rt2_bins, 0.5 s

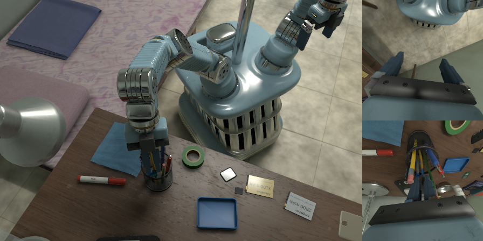R 426 -630 138, 40 -13 -91, 37 93 3, 13. L 312 -26 176, 0 0 -100, 0 100 0, 94. Camera 754 -735 878, -47 26 -84, 50 87 0

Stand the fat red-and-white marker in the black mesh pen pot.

0 112 130 167 117 108 130 220 128 128 128 128 128 128 0
